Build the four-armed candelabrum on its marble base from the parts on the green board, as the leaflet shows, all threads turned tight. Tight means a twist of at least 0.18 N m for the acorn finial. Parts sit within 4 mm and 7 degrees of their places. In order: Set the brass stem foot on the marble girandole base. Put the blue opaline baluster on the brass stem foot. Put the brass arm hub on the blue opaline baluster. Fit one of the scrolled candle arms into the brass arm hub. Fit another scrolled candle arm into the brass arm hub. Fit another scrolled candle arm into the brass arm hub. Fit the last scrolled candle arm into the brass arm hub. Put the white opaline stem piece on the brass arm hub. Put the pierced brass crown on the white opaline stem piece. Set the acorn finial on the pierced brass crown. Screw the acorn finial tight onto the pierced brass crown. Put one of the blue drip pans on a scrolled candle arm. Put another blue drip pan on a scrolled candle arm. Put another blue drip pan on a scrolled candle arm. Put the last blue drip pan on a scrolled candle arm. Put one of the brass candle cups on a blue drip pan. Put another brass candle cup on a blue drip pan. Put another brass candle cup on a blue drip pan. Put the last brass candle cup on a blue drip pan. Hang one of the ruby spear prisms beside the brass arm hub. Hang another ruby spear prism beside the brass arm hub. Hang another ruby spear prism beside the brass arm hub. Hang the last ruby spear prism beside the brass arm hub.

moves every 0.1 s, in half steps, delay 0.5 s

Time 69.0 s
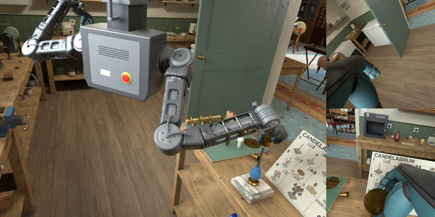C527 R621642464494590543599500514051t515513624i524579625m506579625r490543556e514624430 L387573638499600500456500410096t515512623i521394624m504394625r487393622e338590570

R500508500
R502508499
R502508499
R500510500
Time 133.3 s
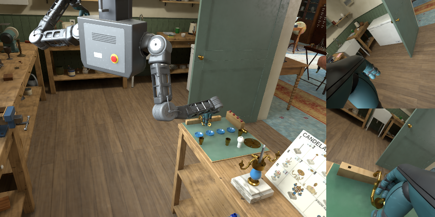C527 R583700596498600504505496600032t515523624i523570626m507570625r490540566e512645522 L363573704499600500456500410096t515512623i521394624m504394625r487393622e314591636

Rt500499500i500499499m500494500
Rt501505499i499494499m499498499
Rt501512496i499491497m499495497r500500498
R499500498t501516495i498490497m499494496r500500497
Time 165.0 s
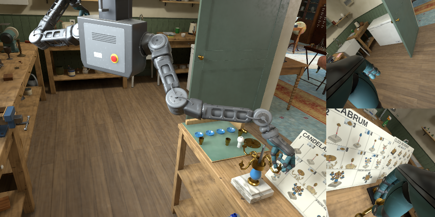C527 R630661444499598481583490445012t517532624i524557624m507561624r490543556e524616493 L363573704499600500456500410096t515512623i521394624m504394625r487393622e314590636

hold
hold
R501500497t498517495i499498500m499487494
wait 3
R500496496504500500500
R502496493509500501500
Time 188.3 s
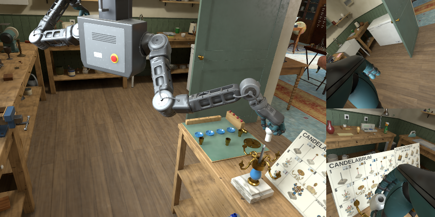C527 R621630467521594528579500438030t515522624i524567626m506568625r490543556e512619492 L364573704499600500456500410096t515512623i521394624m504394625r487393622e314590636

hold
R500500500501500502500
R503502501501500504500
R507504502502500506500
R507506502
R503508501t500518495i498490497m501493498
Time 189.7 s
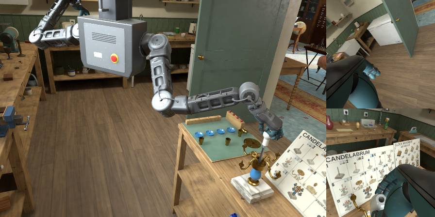C527 R620635465518594529579504438030t514522624i524567626m507568625r490543556e511620492 L364573704499600500456500410096t515512623i521394624m504394625r487393622e314590636

R499510498
R499510498
R500506500t503518496
hold
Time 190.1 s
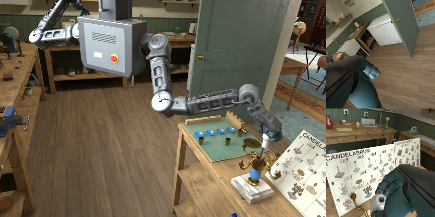C527 R620638465518594529579504438030t514522624i524567626m507568625r490543556e510621493 L364573704499600500456500410096t515512623i521394624m504394625r487393622e314590636

hold
R500522500
R500546500
R499564503
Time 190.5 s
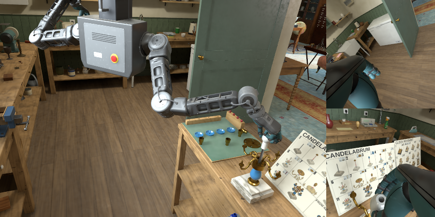C527 R620640465518594529579504438030t514522624i524567626m507568625r490543556e510621493 L364573704499600500456500410096t515512623i521394624m504394625r487393622e314590636

R501562502
R500552500
R500538500
R500526500
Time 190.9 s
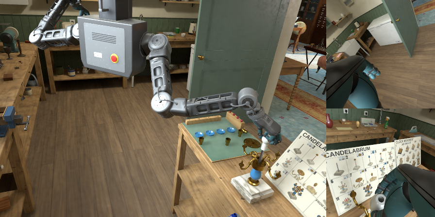C527 R620643465518594529579504438030t515522624i524567626m507568625r490543556e510622494 L364573704499600500456500410096t515512623i521394624m504394625r487393622e314590636

R500522500
R500520500
R501518502
hold
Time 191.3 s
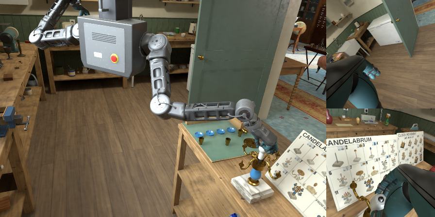C527 R620655465518594529579504438030t515522624i524567626m507568625r490543556e509626497 L363573704499600500456500410096t515512623i521394624m504394625r487393622e314590636

hold
hold
R500502500t501509498i499495499m500496499
Rt500499500i500499500m500499500
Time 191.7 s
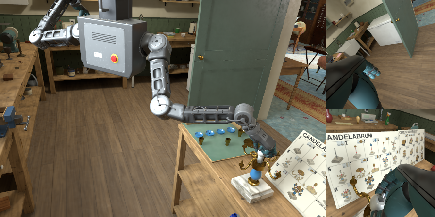C527 R620659465518594529579504438030t515522624i524567626m507568625r490543556e509627498 L364573704499600500456500410096t515512623i521394624m504394625r487393622e314590636

Rt500498500i500502500m500502500
Rt500496500i500504500m500505500
Rt500491500i500513500m500511500r500499502
Rt500491500i500514500m500512500r500499505
Rt500495500i499509500m500507500r500499505
Rr500499506
Rr500499505
Ri500499500r500499504
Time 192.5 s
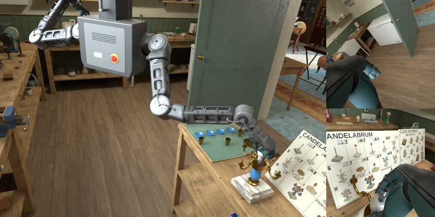C527 R620660465518594529579504438035t515520624i524569626m507571625r490543556e509628498 L364573704499600500456500410096t515512623i521394624m504394625r487393622e314590636

hold
hold
R500486500
R500464500
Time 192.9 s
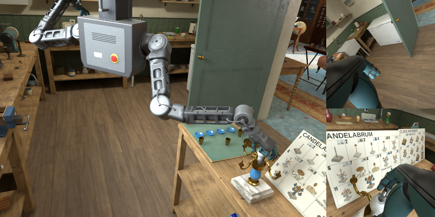C527 R620660465518594529579504438055t515512624i524582626m507581625r490541562e509628498 L364573704499600500456500410096t515512623i521394624m504394625r487393622e314590636

R500436500
R500414500
R501408497
R501416497
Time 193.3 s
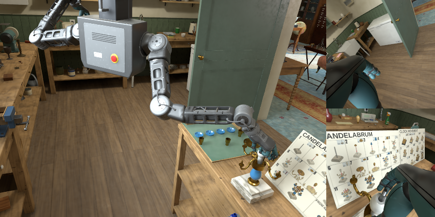C527 R620660465518594529579504438054t515512624i524581626m507581625r490540566e509628498 L364573704499600500456500410096t515512623i521394624m504394625r487393622e314590636

R500442500
R501474502
hold
hold
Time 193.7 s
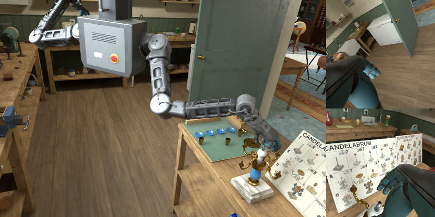C527 R620646465518594529579503438054t515512624i524581626m507581625r490540566e509625496 L364573704499600500456500410096t515512623i521394624m504394625r487393622e314590636

R500500500
B498497500
B490489501
B479478502
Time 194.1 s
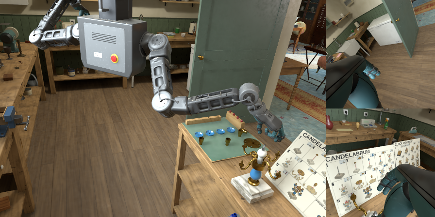C527 R620636465518594529579504438054t515512624i524581626m507581625r490540566e511620493 L364573704499600500456500410096t515512623i521394624m504394625r487393622e314590636

B468468503
B462461503
B459458503
B461460503
B466465503
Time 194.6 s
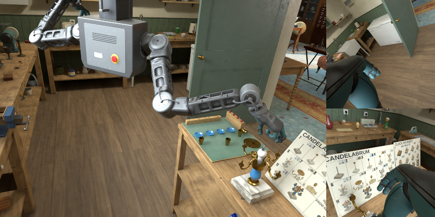C527 R622637463518594529579504439054t515512624i524581626m507581625r490540566e512620491 L365573701499600500456500410096t515512623i521394624m504394625r487393622e315590634

B475474502
B485486501
hold
hold
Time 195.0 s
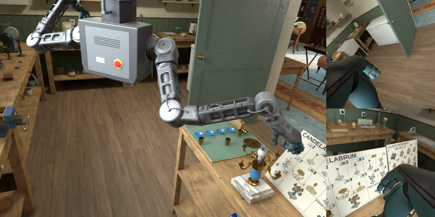C527 R630636442518594529579503439054t515512624i524581626m507581625r490540566e519620472 L371573679499600500457500410096t515512623i521394624m504394625r487393622e321590614

hold
hold
hold
hold
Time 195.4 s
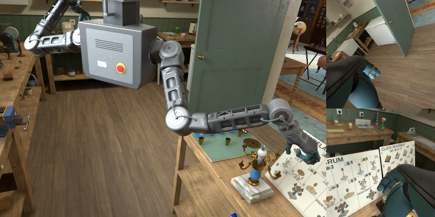C527 R635636430518594529580504440054t515512624i524581626m507581625r490540566e525620457 L375574666499600500457500410096t515512623i521394624m504394625r487393622e326590597

R506512526498498501500t500505500i500495500m499495500
R512526553496494501500
R519538583495492504500t500505500i500495500m500495500
R523546598493492505500t500504500i500496500m500496500
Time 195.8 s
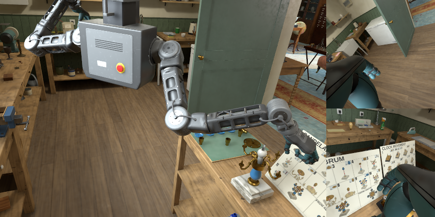C527 R635636431518594529580504440054t515512624i524581626m507581625r490540566e525620457 L375573667499600500457500410096t515512623i521394624m504394625r487393622e326590598

R526552610493490505500t501500500i500498500m500499500
R527554614493488503500t500504499i500496499m500497499
R527554614493488503500t500502500i500499500m500499500
R527552614493490503500t500506499i500497499m500497499
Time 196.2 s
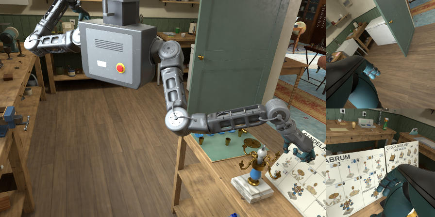C527 R637640438516595528581503442046t515516624i523577626m506577625r490540566e525622458 L375573667499600500457500410096t515512623i521394624m504394625r487393622e326590598

R525552613493490505500t501511499i500495499m500494499r500500497e528516523
R525552613493490505500t500499500i500501500m500501500r500500501e533512524
R527552612493488503500r500500501
R527554614493488503500t499494501
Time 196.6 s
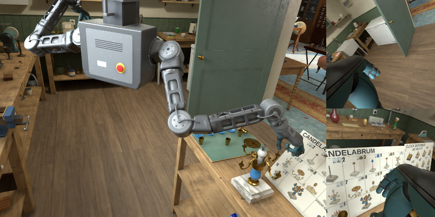C527 R642650461512597524585503448039t515519624i523573625m506573625r490540566e527627463 L375573667499600500457500410096t515512623i521394624m504394625r487393622e326590598

R527554612493490503500
R527552612493490503500
R527552612492490501500
R527554612492490501500e550506547
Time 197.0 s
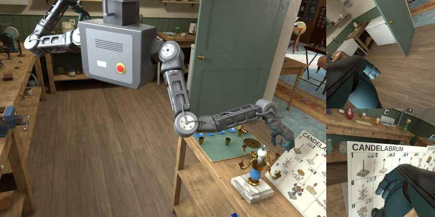C527 R647661484507598519589503454032t516524624i524571625m506571624r490540565e533631468 L375573666499600500457499410096t515512623i521394624m504394625r487393622e326590598

R525554613492490501500
R522552612493488503500
R510550614493488503500
R498550615492490501500
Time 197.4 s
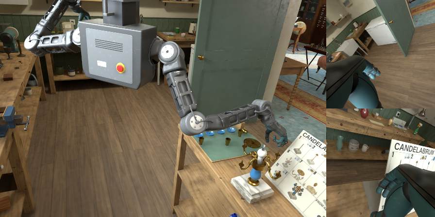C527 R652673507503599514592502461038t515520624i523573625m506574625r490540566e542634477 L375573667499600500457499410096t515512623i521394624m504394625r487393622e326590598

R481546611492490501500
R470542600492490501500
R470530576494492500500
R475520553
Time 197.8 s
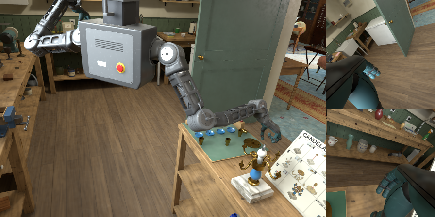C527 R657684531501600508595502468038t515520624i523573625m506574625r490540566e552636488 L375573667499600500457499410096t515512623i521394624m504394625r487393622e326590598

R486510525498498501500
R495504508
hold
hold
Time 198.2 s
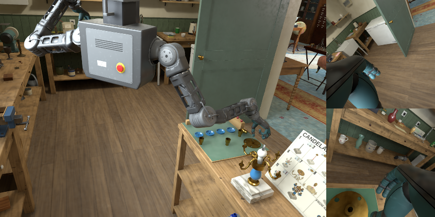C527 R653693553500600502597501475038t515520624i523573625m506574625r490540566e556639501 L375573667499600500457499410096t515512623i521394624m504394625r487393622e326590598

R505520507503496501500e507498502
R510540513503494501500
R510550515500494500500
R508548514500496500500
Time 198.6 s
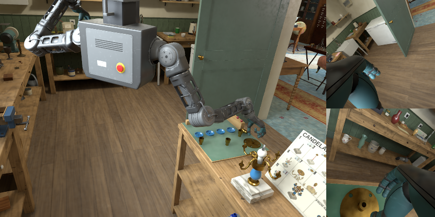C527 R650695558500600500597500476038t515520624i523573625m506574625r490540566e556640505 L375573667499600500457500410096t515512623i521394624m504394625r487393622e326590598

R503542507
R501532504
R500520500
hold
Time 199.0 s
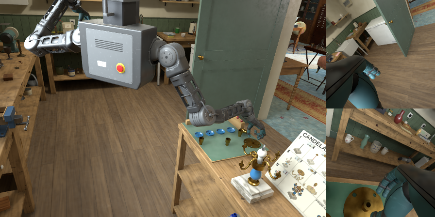C527 R652700559499600501598501479038t515520624i523573625m506574625r490540566e557640506 L375573666499600500457500410096t515512623i521394624m504394625r487393622e326590598

hold
R500500500500498500500
hold
hold
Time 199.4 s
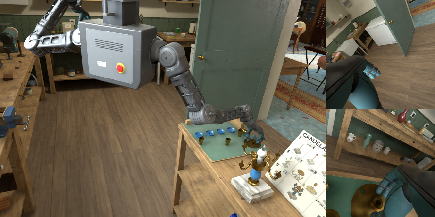C527 R652708561499600501598501480038t515520624i523573625m506574625r490540566e557640510 L375573667499600500457500410096t515512623i521394624m504394625r487393622e326590598

hold
hold
hold
R501498502
hold
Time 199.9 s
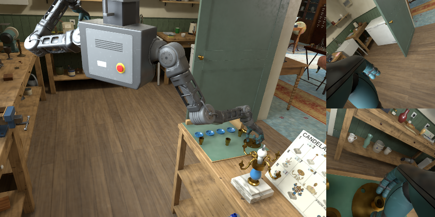C527 R652709561499600501598501481038t515520624i523573625m506574625r490540566e557640510 L375573667499600500457500410096t515512623i521394624m504394625r487393622e326590598

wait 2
R499502498499502498500t500506500i500495500m500496500
hold
Rt500506500i500495500m500496500
R500502500t500505500i500495500m500496500
Rt500504500i500495500m500496500
Rt500504500i500495500m500496500
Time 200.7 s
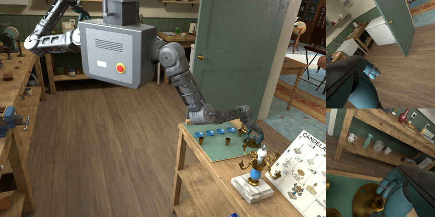C527 R652708561499600501598501481038t515520624i523573625m506574625r490540566e557640511 L375573667499600500457500410096t515512623i521394624m504394625r487393622e326590598

Rt500504500i500495500m500496500
Rt500499500i500497500m500496501
Ri500500499m500496501
Rm500495500
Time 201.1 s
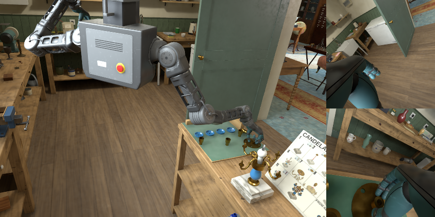C527 R652709561500600501598500480024t515528624i524566625m506568625r490540566e557641511 L375573667499600500457500410096t515512623i521394624m504394625r487393622e326590598

Rm500494500
R500500500t500504499i500498500m500498499
Rt501509498i499496500m500497498r500500498
Rr500500497
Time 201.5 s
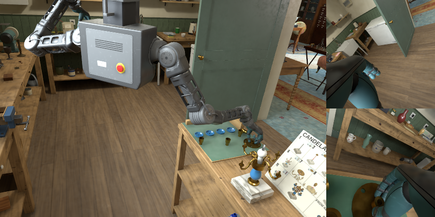C527 R652709561500600501598500480019t515529625i524563626m506563626r490540566e557641511 L375573667499600500457500410096t515512623i521394624m504394625r487393622e326590598

Rt501510498i499496499m500495498r500500497
Rt501511497i499495498m500495497r500500497
Rt501512497m500494497r500500497
Rr500500497
Rr500500497
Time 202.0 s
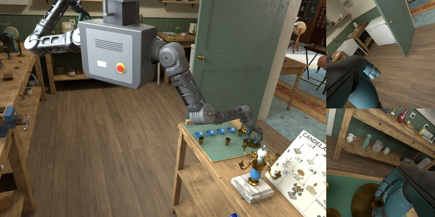C527 R652709561500600501598500480017t515529624i524562625m506560626r490540566e557641511 L375573667499600500457500410096t515512623i521394624m504394625r487393622e326590598

Rm499495498r500501497
hold
R500494500
R500472500i500494498r500501498
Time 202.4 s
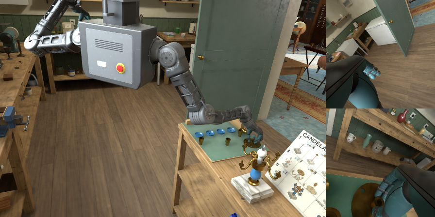C527 R652709561500600501598500480016t515530624i523562625m507560625r490540561e557641511 L375573667499600500457500410096t515512623i521394624m504394625r487393622e326590598

R500448494
R492426469t501513496i499493498m500494498r500501499
R481416441500498500500t501515495i498492497m500493497
R474414422t501516495e476484411
